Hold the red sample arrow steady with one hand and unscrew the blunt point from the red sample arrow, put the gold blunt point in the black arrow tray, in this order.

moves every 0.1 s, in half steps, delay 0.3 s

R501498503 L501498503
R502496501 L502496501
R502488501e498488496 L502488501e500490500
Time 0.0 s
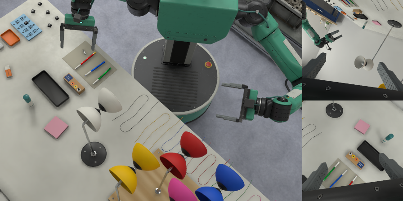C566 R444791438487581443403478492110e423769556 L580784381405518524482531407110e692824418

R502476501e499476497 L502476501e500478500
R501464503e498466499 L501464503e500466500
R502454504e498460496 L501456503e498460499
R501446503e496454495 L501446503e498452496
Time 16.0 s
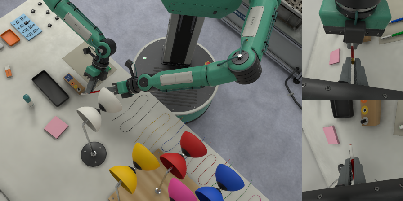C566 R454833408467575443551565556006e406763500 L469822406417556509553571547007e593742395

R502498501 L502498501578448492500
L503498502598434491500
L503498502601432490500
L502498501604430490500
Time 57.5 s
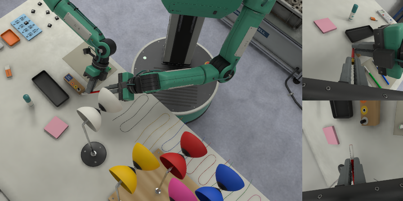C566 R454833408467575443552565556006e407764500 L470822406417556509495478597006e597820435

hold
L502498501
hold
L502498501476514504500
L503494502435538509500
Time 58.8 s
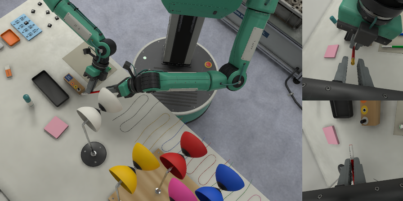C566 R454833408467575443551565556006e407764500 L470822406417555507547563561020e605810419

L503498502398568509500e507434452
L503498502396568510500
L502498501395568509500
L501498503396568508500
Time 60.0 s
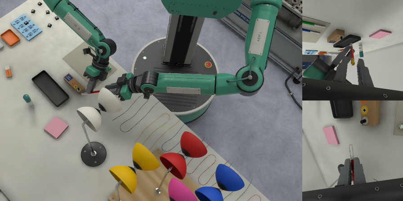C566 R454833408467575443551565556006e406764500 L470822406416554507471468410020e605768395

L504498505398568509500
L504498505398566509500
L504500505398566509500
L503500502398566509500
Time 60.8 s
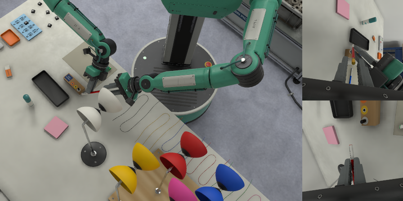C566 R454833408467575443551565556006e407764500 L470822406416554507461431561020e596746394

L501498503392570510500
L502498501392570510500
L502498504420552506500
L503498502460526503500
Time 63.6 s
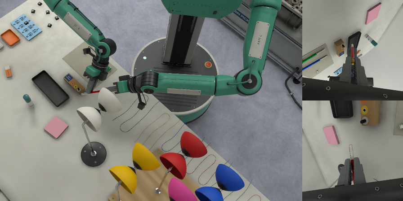C566 R454833408467575443551565556006e407764500 L470822406417556508450433445007e608780398

L501494503601432493500
L501494503601430493500e492554540
L501494503602430491500e492544535
L502496501604432492500
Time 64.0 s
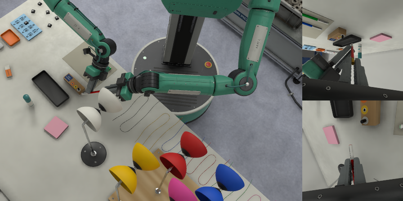C566 R454833408467575443551565556006e406764500 L470822406417555508487496401007e608795406

L502496501603432494500
L502496501601432493500
L502494501602432491500
L502494501604432492500
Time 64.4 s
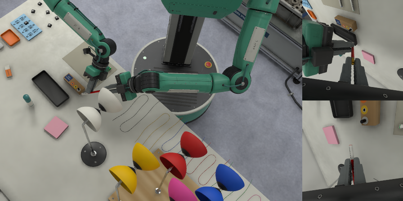C566 R454833408467575443551565556006e406764501 L470822406417555508534562430007e607806414

L502496501603432494500
L502494501601432493500e471532557
L502494504601434493500e484514530
L501494503603432494500e494504510
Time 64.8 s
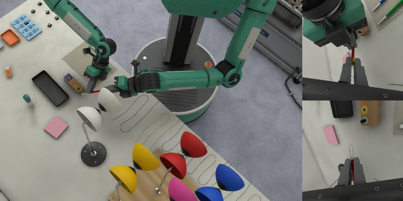C566 R454833408467575443552565556006e406764500 L470822406417555508556582511007e602816427

L503498502604432492500e497502505
L502498501604434492500e494502506
L502496501604434492500e498498499
L502496501581446495500e497498501
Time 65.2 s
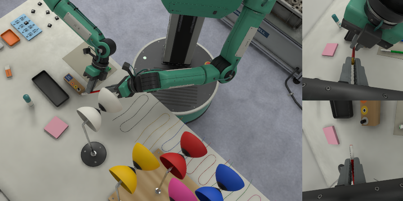C566 R453833408467575443552565556006e406764500 L470822406417555507535542584007e598820434

L502496501540472497500
L502496501512492500500
hold
hold
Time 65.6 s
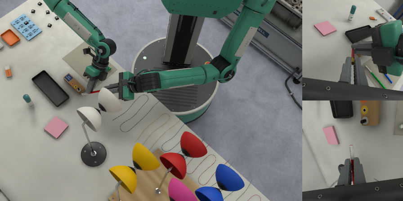C566 R453833408467575443552565556006e407764500 L470822406417555508496481598007e598821435

L509492501
L516486501
L526480500
R500498504501498503500 L532478499
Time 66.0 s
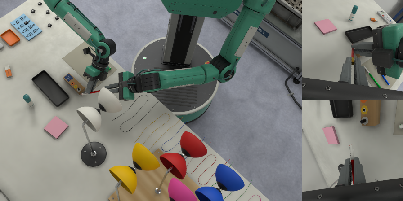C566 R453833408467575443552565556006e407764500 L470822406417555508495479598007e598821435

R486498515505492508500 L531482503496504500500
R471498527509484515500 L523486508490508501500
R465500549517470525500 L514492519480516502500
R467502567524460534500 L509498527470524502500
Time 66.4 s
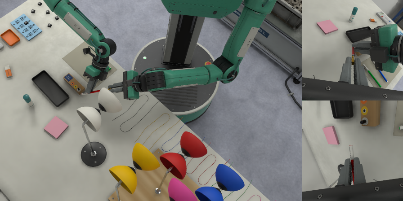C566 R453833409467575443550565557006e407764500 L476818405416554507495479598007e601822435

R473504577530452543500 L500500533463528503500
R477508582535446546500 L495506535460530503500
R480514584537444547500 L491508537460532503500
R483518584536446544500 L491510537460532503500
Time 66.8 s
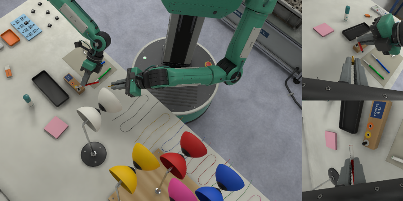C566 R446834419464576445522564574006e405752505 L478817409417555509508496600007e605821433

R485524583538446545500 L488510537460532503500e501484477
R488528582539446543500 L486512536461532506500e499482476
R490536579537448540500 L485512535461534506500e497482479
R491542570532454535500 L486514536461532506500e493484484
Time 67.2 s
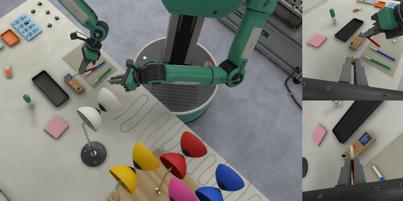C566 R442838436460576449471542586006e404741509 L476819416418556512530524592007e606819429

R495546553526466526500 L485514538461532506500
R498546537518478516500 L484514537461532506500
R499538521509488508500 L484512533465528506500
R500528512504494505500 L486510529471524505500
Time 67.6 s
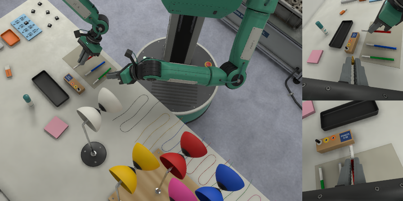C566 R440846452456576453434508575006e404739510 L472822424419556515548550572007e606816425

R501516506 L492506521479518503500
R502508501 L495502516485512502500
R502502501500500500500 L499502509492506502500
hold
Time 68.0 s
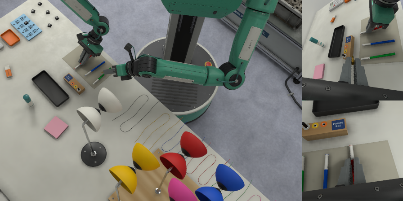C566 R439854455455577454428500569006e404745510 L469825430420557517558566548007e604813423

hold
hold
R502498501500500500517
hold
hold
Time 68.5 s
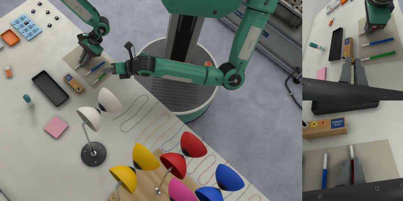C566 R439855456455577454428500569006e405747510 L468826431420557518559569542007e603812422

hold
R501488498498500499500
R500470493496502495500
R494450480487506487500
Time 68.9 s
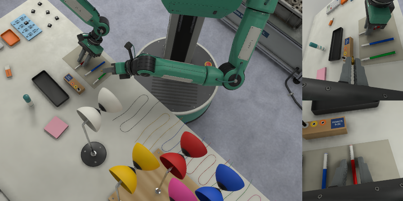C566 R439855455455577454428500569023e405747510 L468826431420557518559569542007e603812422

R489434462477512473500
R486430451468518461500
R490432444465522450500
R496438446466524441500
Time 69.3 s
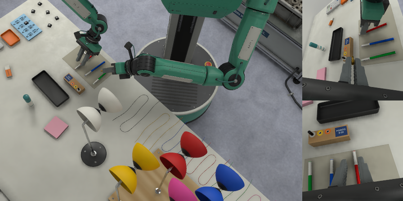C566 R438848452459576450430509571023e404740510 L468826431420557518559569542007e603812422

R505444454472524435500
R517450466479524432500
R526456474484524431500
R536462485492522431500
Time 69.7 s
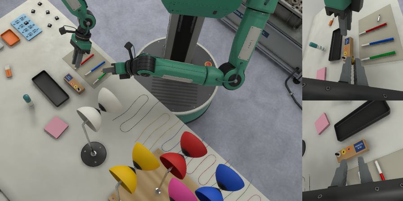C566 R436835441478575438454548574023e407719512 L468826431420557518559569542007e603812422

R546466491500522429500
R558470499507524429500
R568476505513522430500
R576486508517520435500
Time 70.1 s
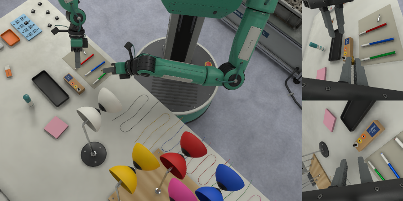C566 R442826436505574433495567574023e411710521 L468826431420557518559569542007e603812422

R576496508520516446500
R563506502517512461500
R544512494512506477500
R526512493505502489500
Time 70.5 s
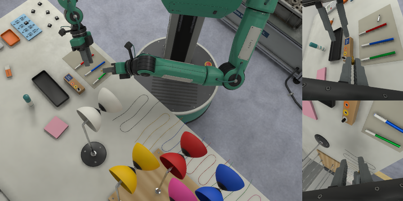C566 R456822437531572438536551578023e413712528 L468826431420557518559569542007e603812422

hold
hold
hold
hold
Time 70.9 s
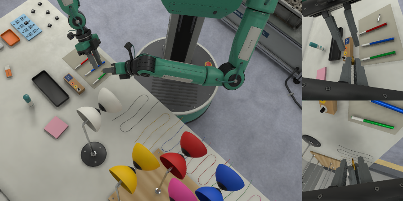C566 R464824436540571442546539580023e410716523 L468826431420557518559569542007e603812422

R507502497
R513504491
R515508488
R515510488
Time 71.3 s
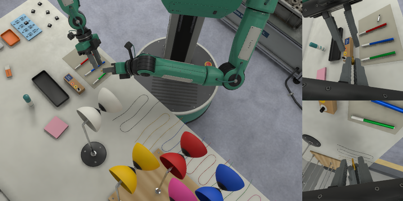C566 R464824436540571442546539580023e410716523 L468826431420557518559569542007e603812422

R513512487
R511510490
R508508491
R506506494
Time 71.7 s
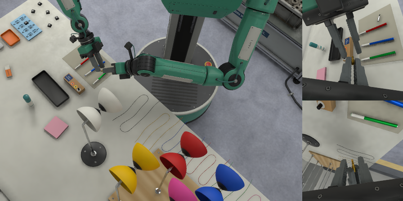C566 R466826433540571442546539580023e408719519 L468826431420557518559569542007e603812422

hold
hold
hold
R502498501500500500477
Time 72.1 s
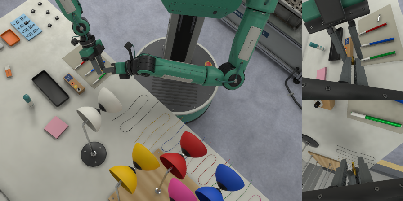C566 R467828431540571442546539579023e407721516 L468826431420557518559569542007e603812422

hold
hold
hold
hold
hold
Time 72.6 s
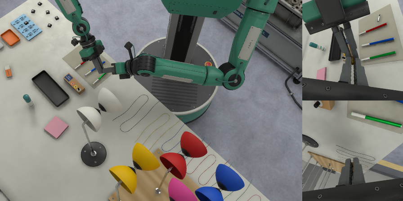C566 R467828431540571442546539580003e407722516 L468826431420557518559569542007e603812422

hold
hold
L502498501500500500523
hold
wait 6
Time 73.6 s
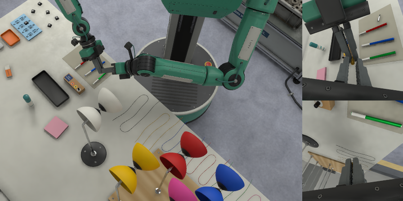C566 R467828431540571442546539579003e407722516 L468826431420557518559569542026e603812422

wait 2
L503496502
R503498502 L507494500
R492494502497500505500 L517488499
R473490502494496513500 L528478497
R449486499487490525500 L542468493
R432486492482486540500 L556460490
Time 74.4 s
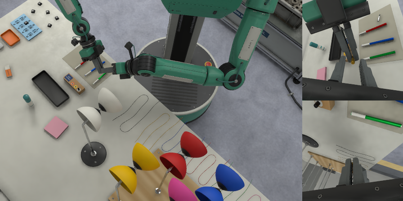C566 R467828431539571442546539579003e407722516 L469825431420557518559569542030e604812422

R419490487478480554500 L559458490e547486475
R414494483478478564500 L553462491
R413498481484476570500 L542470493
R415500482490476572500 L529478495
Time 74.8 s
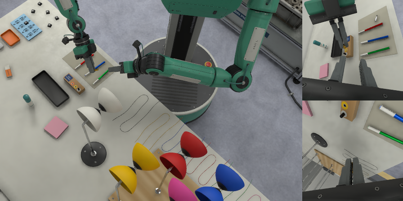C566 R456826430528572437530556577003e409718519 L478818429420557517559569542030e610812419

R416504483497474572500 L518486497
R416508483505474571500
R418514484512474571500
R421518483517474570500
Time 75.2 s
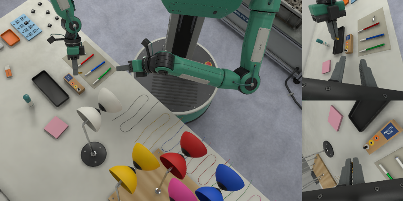C566 R437827426503573432485568572003e409712515 L485813427420557517559569542030e618810416

R422526484522474566500e500506422
R422536484529474566500
R431546485531476555500
R449554491528482541500
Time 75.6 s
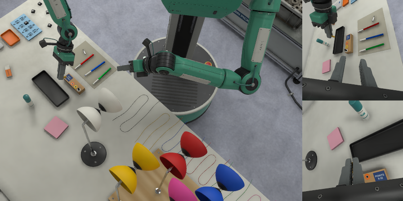C566 R420831422478574437443543570003e409710502 L486813427420557518559569542030e618809415

R469552497519488526500
R486542500510494514500
R496526502
hold
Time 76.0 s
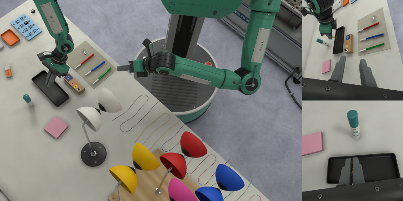C566 R406842419460575447424504564003e409715487 L486813427420557518559569542030e618810415

hold
R502496501500498500500
hold
hold
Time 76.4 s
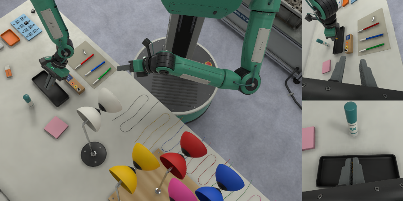C566 R404847419458575449423500563003e407722485 L486813427420557518559569542030e618810415

R501500503
R503504502
R503508502
R502508501
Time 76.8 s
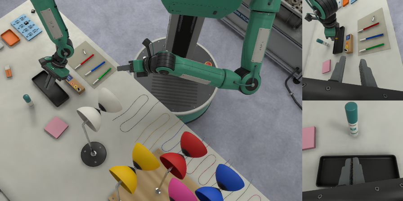C566 R404847419459575449422500563003e407722485 L486813427420557518559569542030e618810415

R502506501
R502508504
R503508502
R502508501
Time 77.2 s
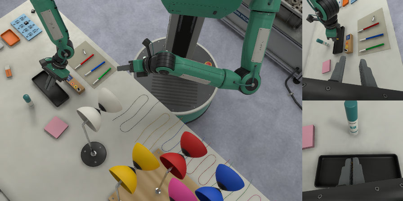C566 R404849419458575449422500563003e407724485 L486813427420557518559569542030e618810415

R502508501
R502506501
R502504504
R503502502
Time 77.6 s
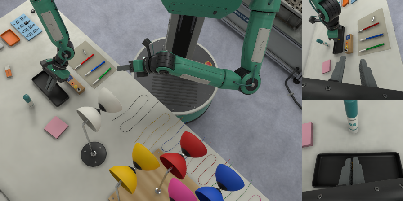C566 R404851419458575449422500563003e406727486 L486813427420557518559569542030e618810415

R503504502
R502504501
R501496503
hold
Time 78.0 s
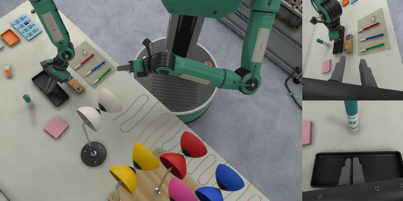C566 R405852419458575449422500563003e406729486 L486813427420557518559569542030e618810415

hold
hold
hold
hold
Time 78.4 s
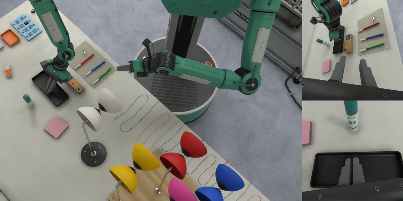C566 R404853419458575449422500563003e406729486 L486813427420557518559569542030e618810415

R502496501500500500524
hold
hold
hold
hold
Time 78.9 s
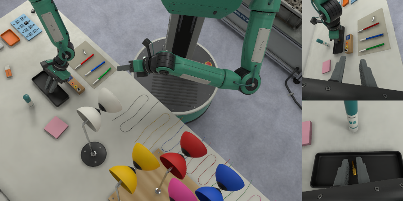C566 R405852419458575449422500563026e406729486 L486813427420557518559569542030e618810415

R502486504
R504474505
R506456509
R510440514
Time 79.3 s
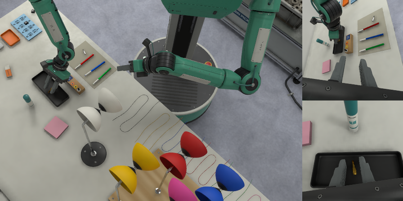C566 R405852419458575449422500563027e406729486 L486813427420557518559569542030e618810415

R515424521
R517418525
R519424526499502502500e530416490
R518436523
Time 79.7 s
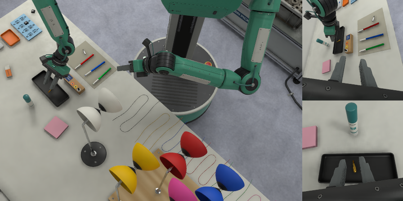C566 R406843421459575448422500562027e408720486 L486813427420557518559569542030e618810415

R514456519
R509470513
R506484509
R502492504
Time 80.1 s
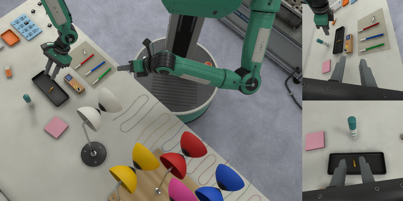C566 R410829426458575448422500563027e413703485 L486813427420557518559569542030e618810415

hold
hold
hold
hold
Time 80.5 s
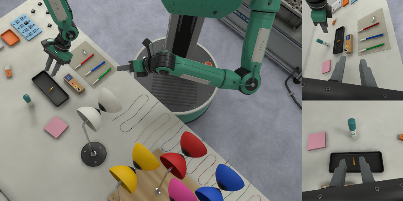C566 R411826427458575449422500563027e415698485 L486813427420557518559569542030e618810415

hold
hold
hold
hold
